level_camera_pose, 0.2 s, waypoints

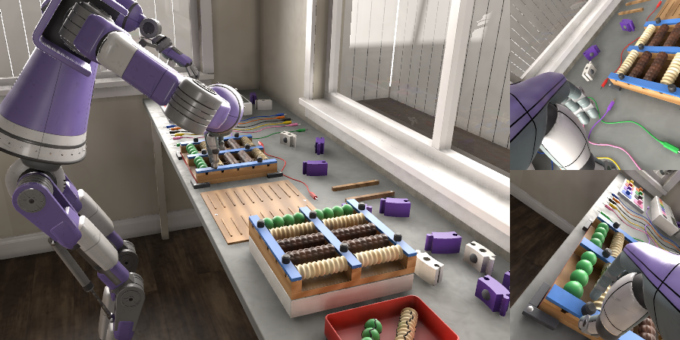R -124 548 1355, 0 100 0, -31 0 95, 12, tips 17 27 125, 16 67 126, 7 43 69, -10 41 61. L -265 415 1750, 0 100 0, -98 0 20, 61, tips 15 -9 124, 21 -85 125, 4 -85 125, -12 -85 122. Base. Camera 611, 0 39 92, 100 1 0
R469637589500600500469500595012t500500500i500500500m500500500r500500500 L434604688500600500402500520061t500500500i500500500m500500500r500500500 B500500500

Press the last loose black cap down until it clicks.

R470634586500600500469500595014t499499500m500500502r500500504 L434604688500600500402500521061t500501500m500499499r500501501
